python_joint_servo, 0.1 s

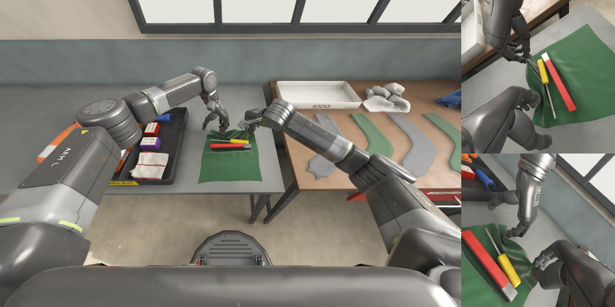R joints 58 31 -62 99 35 -68 40, 557 -81 72, 10 4 -99, 93 34 11, 0, tips 19 46 122, 22 57 127, 8 53 126, -13 47 122, -27 49 110. L joints 84 12 -88 52 89 -76 -37, 576 78 60, -10 43 -90, -20 88 44, 66, tips 15 -6 125, 21 -87 126, 4 -87 125, -13 -88 122, -27 -87 110. Torso joints 280. Base. Head 0 52. Camera 93 -1 560, 57 0 -82, 0 -100 0
right.servo_j([1.017, 0.550, -1.077, 1.734, 0.616, -1.180, 0.701])
right.gripper.move(0.000)
right.move_thumb(0.019, 0.046, 0.122)
right.move_index(0.022, 0.057, 0.127)
right.move_middle(0.008, 0.053, 0.126)
right.move_ring(-0.013, 0.047, 0.122)
right.move_little(-0.027, 0.049, 0.110)
left.servo_j([1.467, 0.207, -1.529, 0.916, 1.560, -1.335, -0.653])
left.gripper.move(0.066)
left.move_thumb(0.015, -0.006, 0.125)
left.move_index(0.021, -0.087, 0.126)
left.move_middle(0.004, -0.087, 0.125)
left.move_ring(-0.013, -0.088, 0.122)
left.move_little(-0.027, -0.087, 0.110)
torso.move(0.280)
base.move(0.000, 0.000, 0.000)
head.move(0.002, 0.908)

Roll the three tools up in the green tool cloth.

right.move_thumb(0.022, 0.081, 0.099)
right.move_index(0.019, 0.028, 0.112)
right.move_middle(0.005, 0.040, 0.118)
right.move_little(-0.028, 0.049, 0.110)
left.servo_j([1.457, 0.210, -1.532, 0.926, 1.540, -1.316, -0.557])
left.move_index(0.021, -0.088, 0.126)
left.move_little(-0.027, -0.090, 0.109)
